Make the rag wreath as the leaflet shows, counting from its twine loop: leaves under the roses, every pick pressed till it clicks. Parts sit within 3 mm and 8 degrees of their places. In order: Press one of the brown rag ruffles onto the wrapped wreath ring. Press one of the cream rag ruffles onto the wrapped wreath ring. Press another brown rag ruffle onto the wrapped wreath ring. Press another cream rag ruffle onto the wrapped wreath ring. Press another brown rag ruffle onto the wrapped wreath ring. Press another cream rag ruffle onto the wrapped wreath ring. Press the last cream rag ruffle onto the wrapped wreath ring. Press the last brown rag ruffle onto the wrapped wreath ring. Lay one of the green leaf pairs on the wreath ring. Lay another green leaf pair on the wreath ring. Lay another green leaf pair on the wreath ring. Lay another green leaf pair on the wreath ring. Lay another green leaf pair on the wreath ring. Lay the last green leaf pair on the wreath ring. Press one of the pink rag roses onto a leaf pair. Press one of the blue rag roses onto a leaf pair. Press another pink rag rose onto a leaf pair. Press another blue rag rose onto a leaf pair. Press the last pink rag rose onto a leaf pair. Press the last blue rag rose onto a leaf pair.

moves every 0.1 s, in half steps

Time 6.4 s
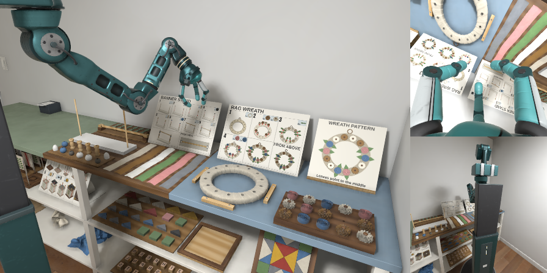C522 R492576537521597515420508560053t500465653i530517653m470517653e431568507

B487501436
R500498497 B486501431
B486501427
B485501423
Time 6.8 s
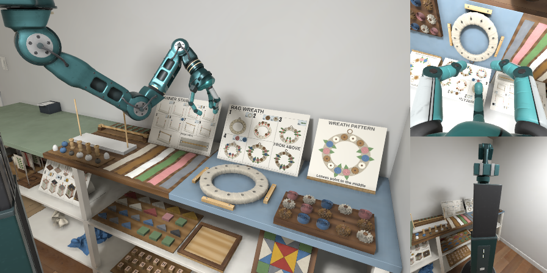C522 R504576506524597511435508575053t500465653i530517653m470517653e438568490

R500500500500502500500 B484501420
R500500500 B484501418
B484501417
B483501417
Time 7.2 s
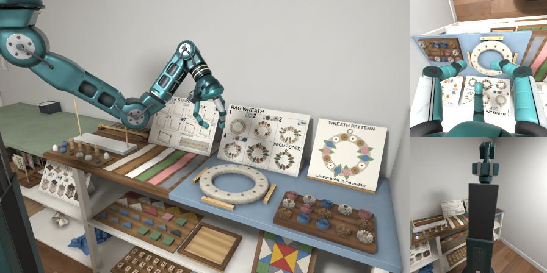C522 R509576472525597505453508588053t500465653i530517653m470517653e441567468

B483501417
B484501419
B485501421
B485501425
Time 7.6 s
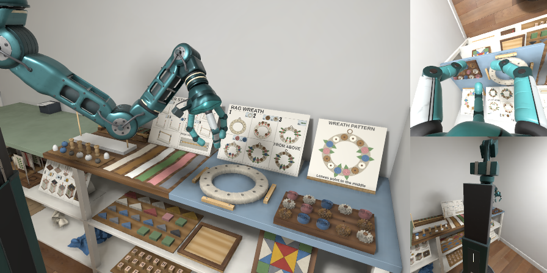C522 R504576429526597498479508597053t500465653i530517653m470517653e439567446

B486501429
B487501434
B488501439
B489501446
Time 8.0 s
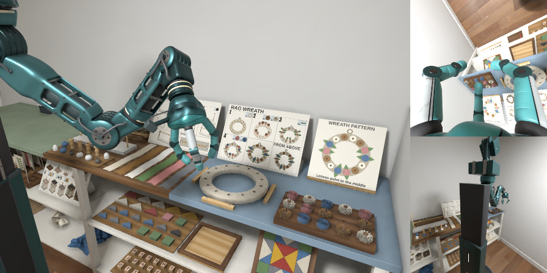C522 R494576400525597493498508600053t500465653i530517653m470517653e433567429

R500500503 B491501453
B492501460
B493501468
R502500503500498500500 B495501476
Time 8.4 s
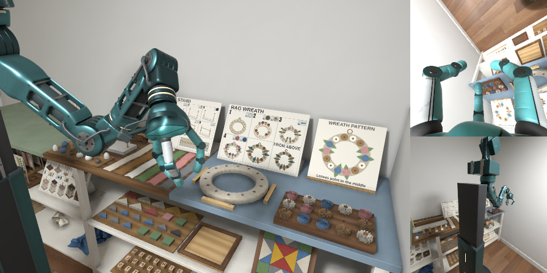C522 R486576385524597490509508599053t500465653i530517653m470517653e428567419

B497501484
B499501492
B503500499
B512501501
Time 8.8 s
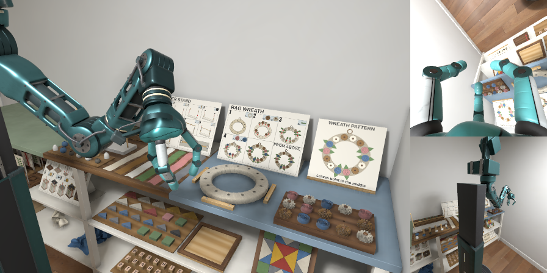C522 R485576382524597490511507599053t500465653i530517653m470517653e427568417

B522501500
B532500497
R510506497 B542500495
B550500497
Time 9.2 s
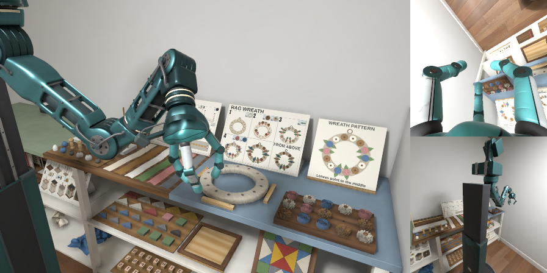C522 R499576378524597490510508599053t500465653i530517653m470517653e439568413

B557500498
B562500498
B565500498
B567500499
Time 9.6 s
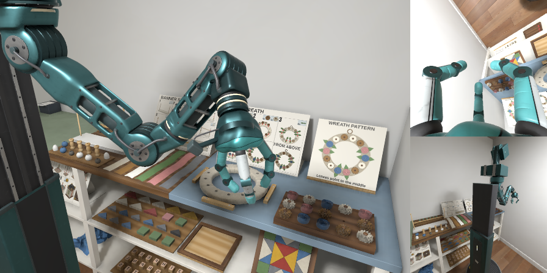C522 R526576370524597490511508599053t500465653i530517653m470517653e464568405

B568500499
B566500499
B563500498
B558500499
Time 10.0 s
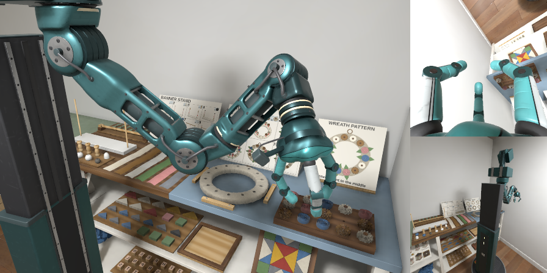C522 R553577361524597490511507599053t500465653i530517653m470517653e491568397

B551500499
B543500499
B535500499
B525500499
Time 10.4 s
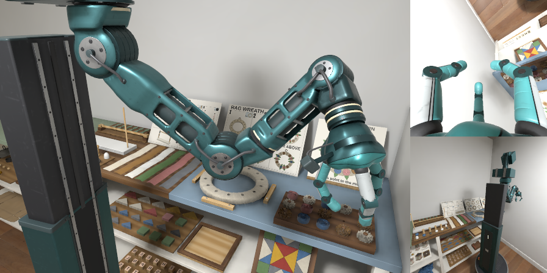C522 R570577355524597490511507599053t500465653i530517653m470517653e510567391

B514500500
B507500503
B510500515
B521500532
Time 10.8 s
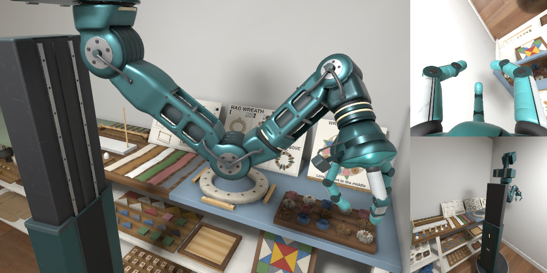C522 R574575357525596491508507599053t500465653i530517653m470517653e515567390

R505502504 B533501548
B543502559
R520510503 B548503564
B548502564
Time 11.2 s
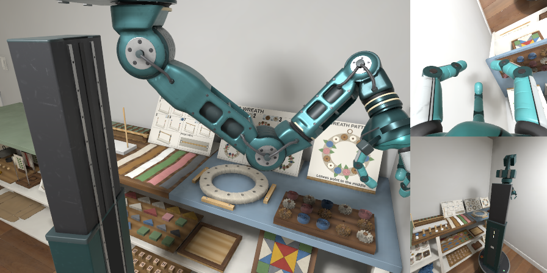C522 R602577380525597495490507599053t500465653i530517653m470517653e534568401

B544502558
B536502550
B525501536
R492496496 B512500516
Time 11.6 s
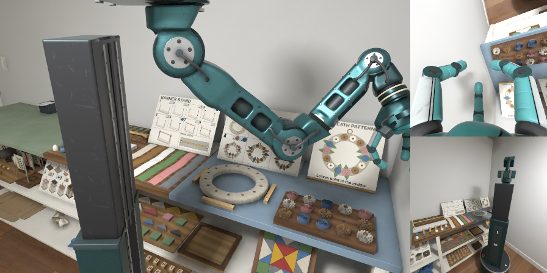C522 R618577401526597498478508597053t500465653i530517653m470517653e550567413

hold
R494496492
hold
hold
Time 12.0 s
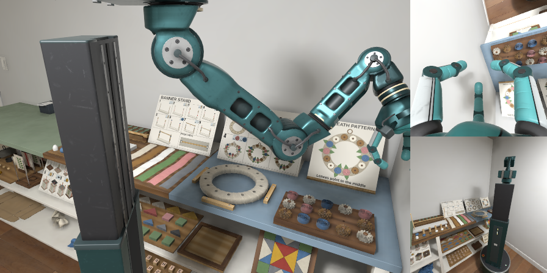C522 R617576399526597499478507597053t500465653i530517653m470517653e551567413

hold
hold
hold
hold
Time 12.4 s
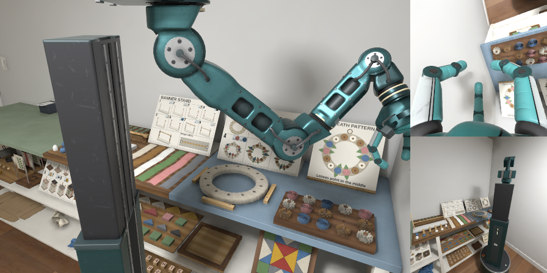C522 R618576400526597498478508597053t500465653i530517653m470517653e551567413

hold
hold
R501504502
R501516502e500516500
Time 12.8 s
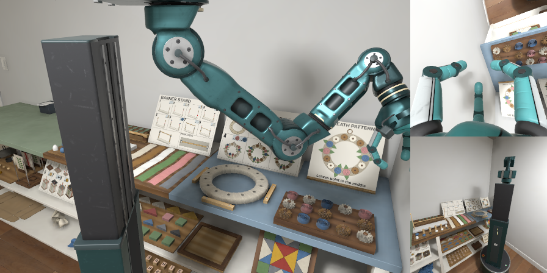C522 R617577400526597498478508597053t500465653i530517653m470517653e551568413

R500532500e500532500
R500544500e500542500
R500550500e497546500
R500550500e497546500
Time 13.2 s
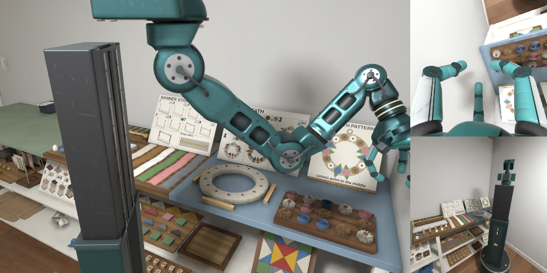C522 R617587400526597498478508597053t500465653i530517653m470517653e550576413

R500544500e499542498
R500540500e500540500
R500540500e500540500
R500538500e500540500
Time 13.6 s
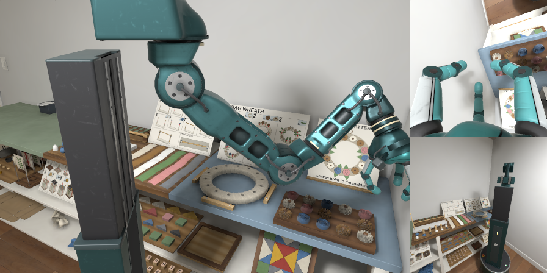C522 R617596400526597498478508597053t500465653i530517653m470517653e550585413

R500538500e500538500
R500536500e500538500
R500538500e500538500
R500536500e502538499
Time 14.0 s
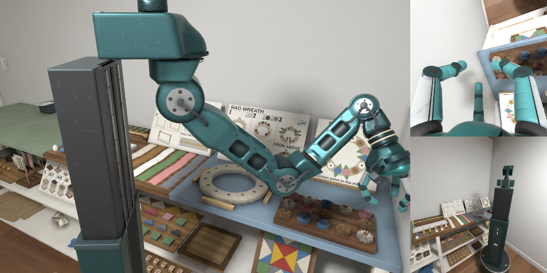C522 R617604400526597498478508597053t500465653i530517653m470517653e550594413

R500534500e503538500
R500526500e506532501
R500512500e506518501
hold
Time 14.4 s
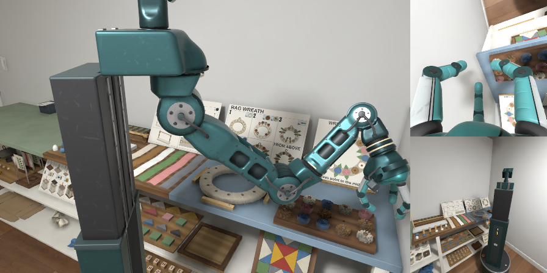C522 R617608400526597499478507597053t500465653i530517653m470517653e551600413

hold
hold
hold
R499514511500496503500
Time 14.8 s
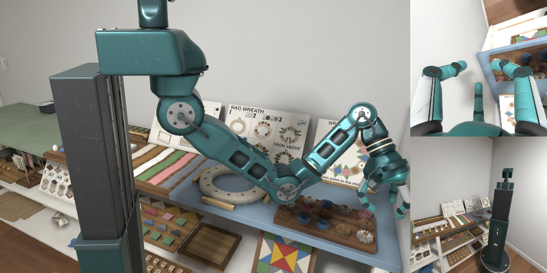C522 R617609400526597499477508597053t500465653i530517653m470517653e551600413

R498528524499492506500
R496542541497488510500
R494554555496486511500
R494568568497482512500
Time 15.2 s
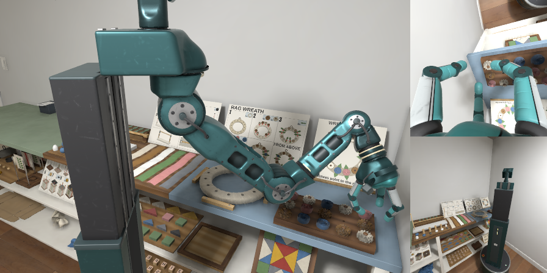C522 R616619410519598498468508594053t500465653i530517653m470517653e548603417

R495576575497478515500
R494580578498476517500
R495578575499478516500
R494570568501480514500
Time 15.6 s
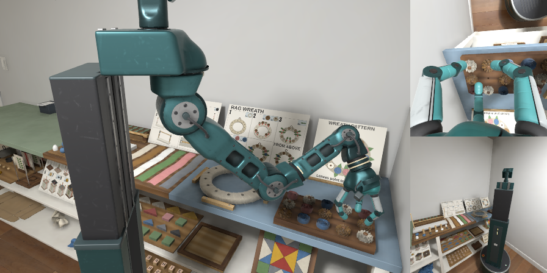C522 R615636426506600499452504587053t500465653i530517653m470517653e545605424

R495560559500482513500
R496546546502486509500
R497530532501490504500
R499516516
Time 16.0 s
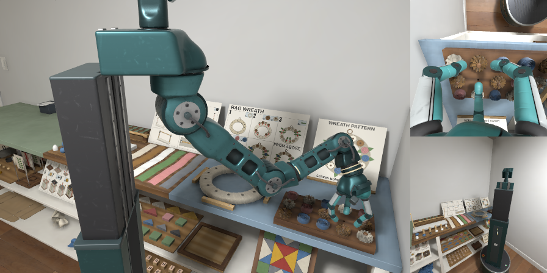C522 R614645435500600499443501582053t500465653i530517653m470517653e544604428

hold
hold
R499500498501500502500
hold
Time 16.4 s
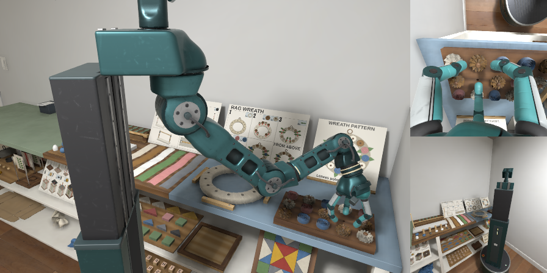C522 R614645435500600500443500582053t500465653i530517653m470517653e544604428

hold
R501512502
R501524502
R501534502
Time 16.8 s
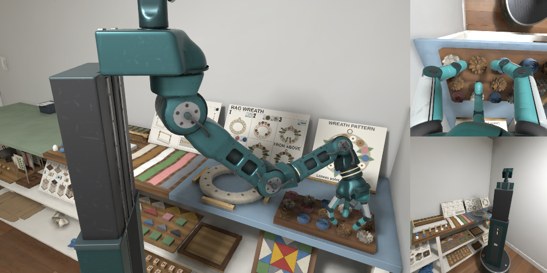C522 R614649435500600500443500582053t500465653i530517653m470517653e544605428

R501536502
R500534500
R498528501
R500516500
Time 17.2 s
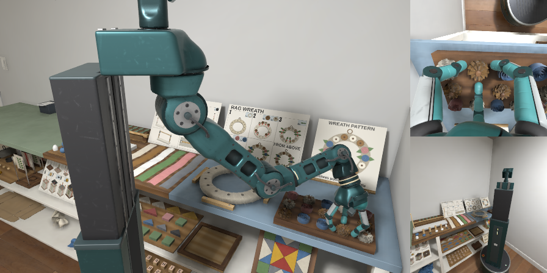C522 R614655436499600500443500582053t500465653i530517653m470517653e543606428

R500506500
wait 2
Rt500506500i495497500m505497500
R500502500t500508500i494496500m506496500
Rt500509497i489494496m511494496
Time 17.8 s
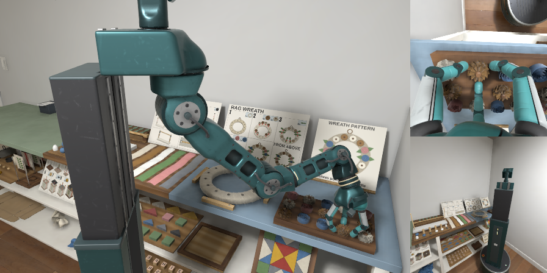C522 R614656436500600500443500582045t500470653i527515653m473516653e543606428

R500502500t500502500i498499500m502499500
Rt500508498i491495497m510494497
R500496500t500521492i476486488m524486488
R499482498t500531483i463479475m537479475
